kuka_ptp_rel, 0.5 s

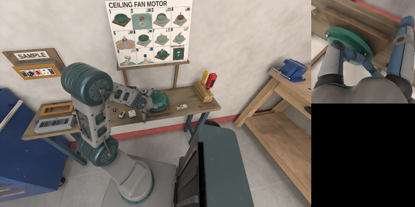R joints 21 90 9 141 -10 -7 -104, 122 -458 66, -6 -61 -79, 100 -9 0, 0, tips 0 -9 128, 117 0 144, 0 10 129, -115 0 145. Torso joints 515. Base. Head -78 48. Camera -43 86 706, 14 -66 -74, -98 -21 0

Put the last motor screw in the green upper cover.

PTP_REL {A1 0.02, A2 0.00, A3 0.45, A4 0.17, A5 -0.02, A6 -0.62, A7 -0.13}
GRIP(0.0)
